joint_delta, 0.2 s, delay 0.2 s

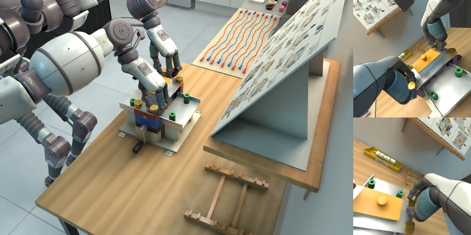R joints 133 42 -85 118 62 -95 85, 728 -96 976, 0 0 -100, 97 -22 0, 21, tips 23 39 152, 35 80 154, 8 80 153. L joints 146 50 -98 126 72 -73 69, 664 92 974, -2 0 -100, -98 20 2, 21, tips 22 -40 152, 34 -82 154, 7 -81 153. Torso joints 285. Base. Camera 1122 -715 1607, -32 65 -68, 89 45 1

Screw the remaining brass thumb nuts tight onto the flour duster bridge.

R470581533475639756008503t499499500i500502499m500500500 L526389475475515259916499t500500500i500501500m500500500
